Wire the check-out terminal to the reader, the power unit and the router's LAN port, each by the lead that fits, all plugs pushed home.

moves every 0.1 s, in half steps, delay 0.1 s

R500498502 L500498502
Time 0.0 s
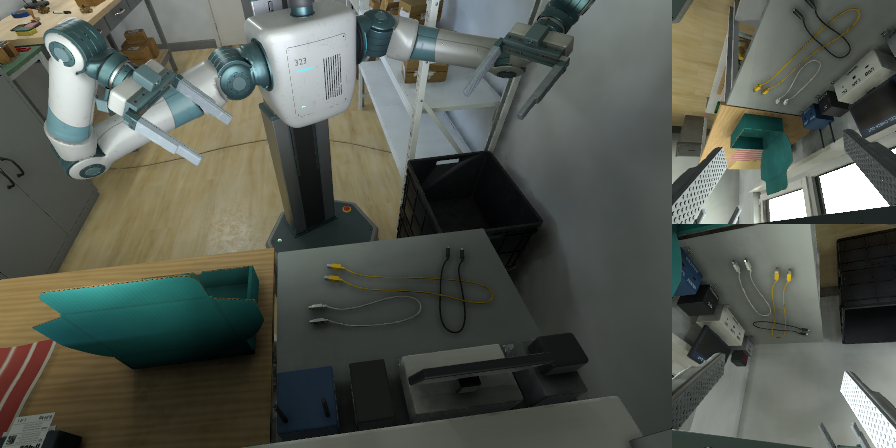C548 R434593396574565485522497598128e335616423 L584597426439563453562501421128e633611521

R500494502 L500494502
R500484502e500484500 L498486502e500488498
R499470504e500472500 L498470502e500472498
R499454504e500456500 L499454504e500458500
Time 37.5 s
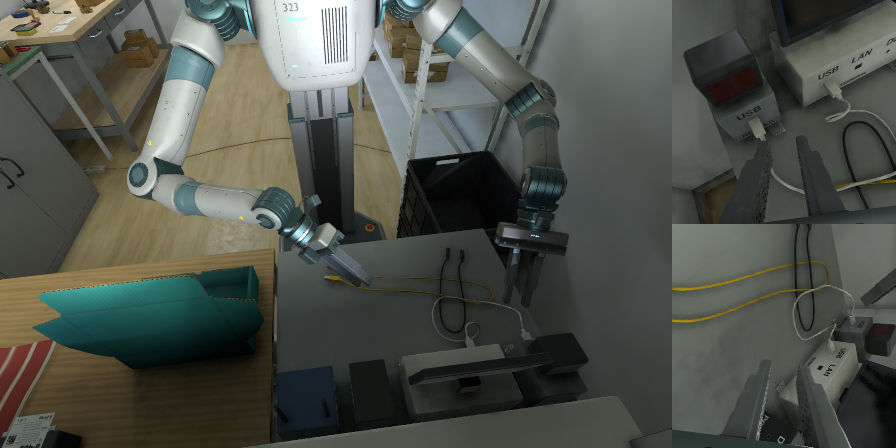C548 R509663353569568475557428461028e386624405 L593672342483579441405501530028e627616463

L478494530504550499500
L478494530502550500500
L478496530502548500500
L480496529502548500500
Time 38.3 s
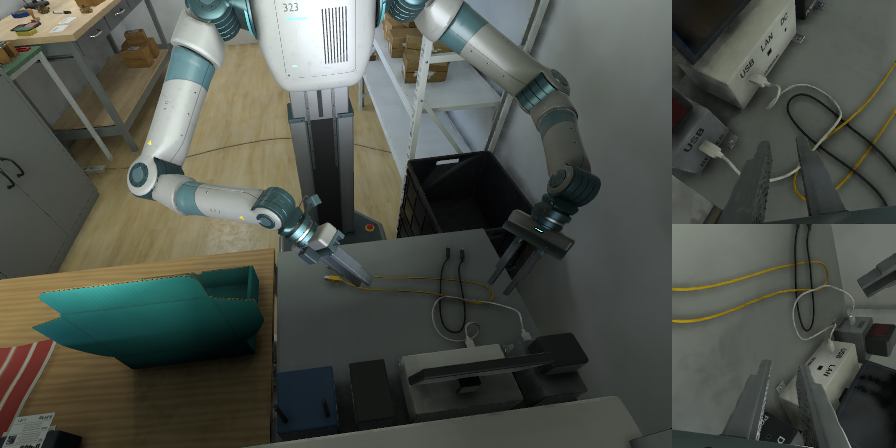C548 R509663353569568475557428461028e386624405 L586671351455581462436500577028e631609461

L482500531502548498500
L483498533501548496500
L483498533501548496500
L483498533501548496500
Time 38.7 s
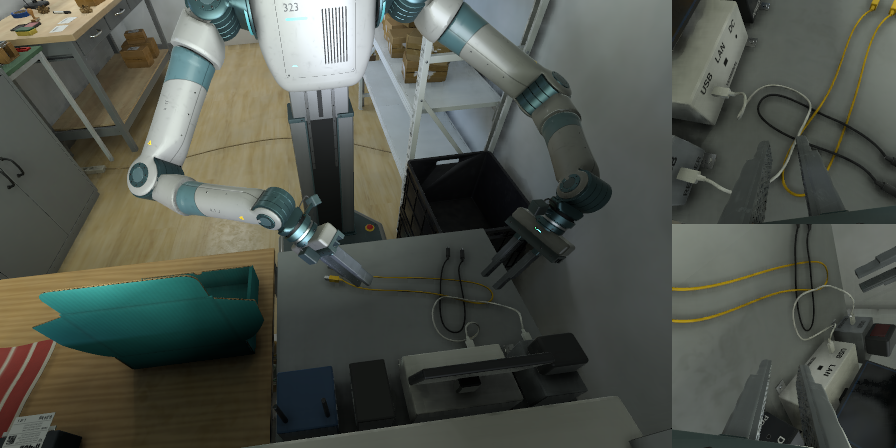C548 R509663353569568475557428461028e386624405 L583672356448582477461501592028e630608457

L485500532502546498500
L489498523502532498500
hold
hold
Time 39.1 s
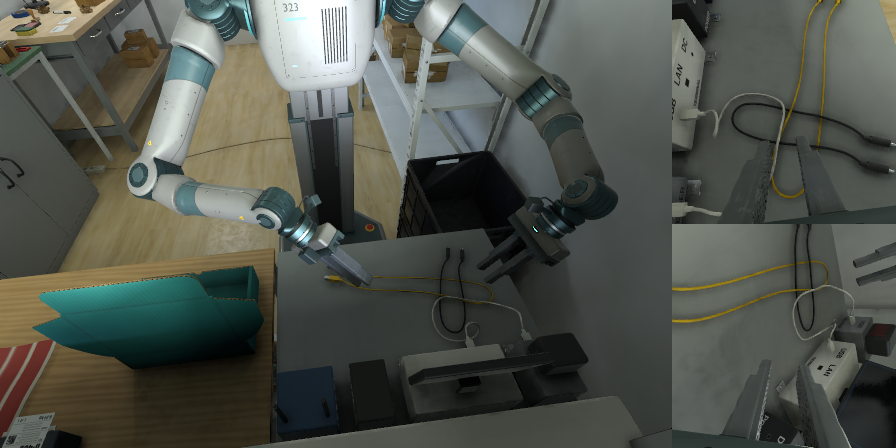C548 R509664353569568475557428461028e386624405 L581672361445583491485501599028e628608452

hold
L494498511502516498500
L491500523502532498500
L486500530502544498500
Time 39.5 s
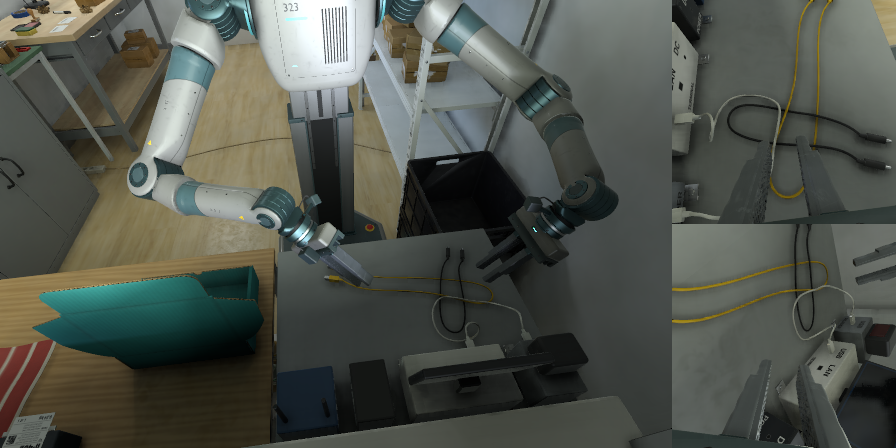C548 R509663353569568475557428461028e386624405 L581672362445583496493500600028e627608450

L487502532499548496500
L487500532499550496500
L487502534499550496500
L489502533499548496500
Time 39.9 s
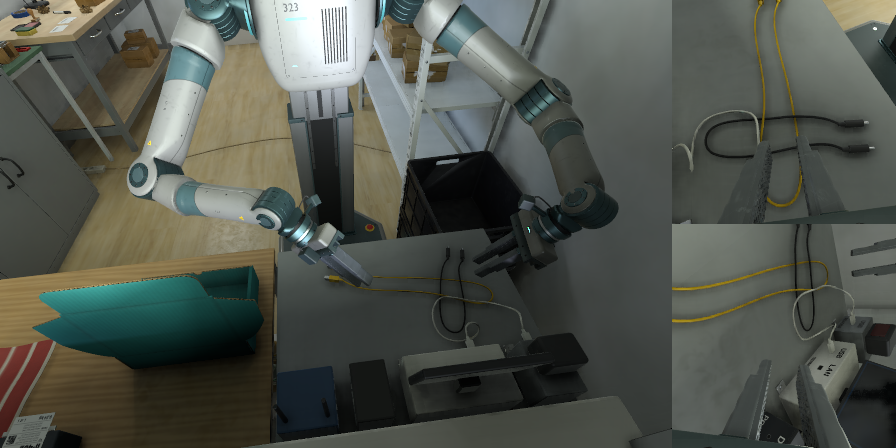C548 R509663353569568475557428461028e386624405 L579673367447584509518501598028e625607446

L487504532499548496500
L489502531499548496500
L490502531499548496500
L490502531499548496500
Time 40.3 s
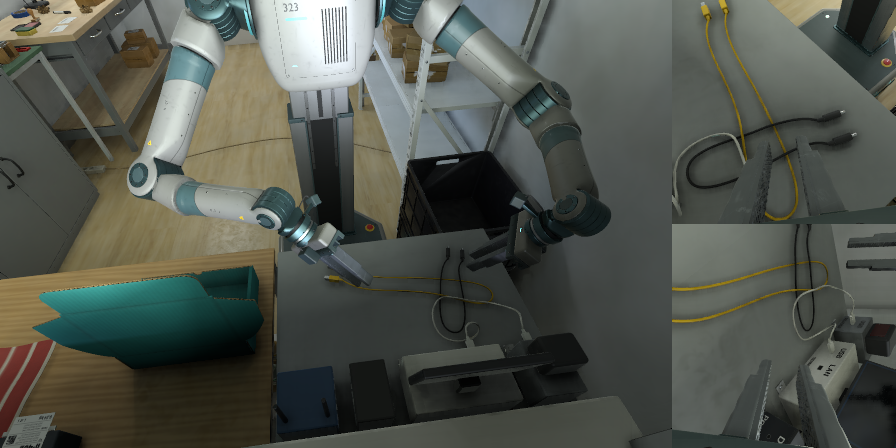C548 R509663353569568475557428461028e386624405 L577673372453585523545501589028e622607441

L490504531499548496500e483492471
L490502529497548497500
L490504529497548497500
L490504529498548498500
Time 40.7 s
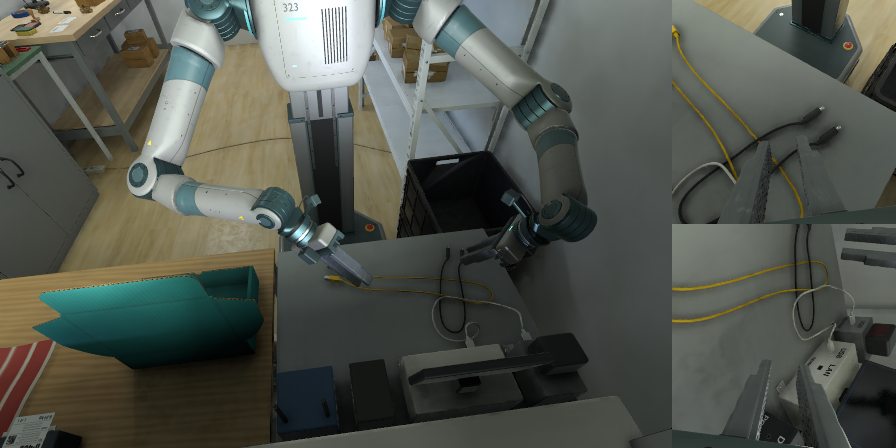C548 R509663353569568475557428461028e386623405 L576675378465587535571500571028e620606437

L492504528498548498500
L492506528498548498500
L494506528497548497500
L492506528498548498500e487494480
